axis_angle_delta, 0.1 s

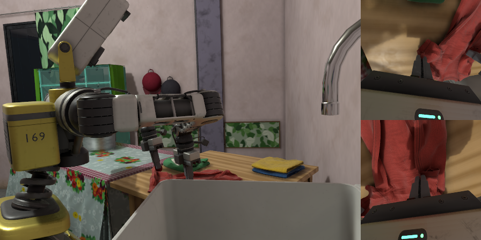R 461 12 33, 10 0 -99, 0 -100 0, 2. L 424 195 57, 10 -21 -97, 0 -98 22, 2. Base. Camera -169 -877 400, 56 82 -12, 82 -56 -5

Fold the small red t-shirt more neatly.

right position: -0.3 0.2 0.9; rotation: 1.00 -0.07 0.00 2.0; gripper: 0.0
left rotation: -0.99 -0.11 -0.08 0.1; gripper: 0.0
base: 0.0 0.0 0.0
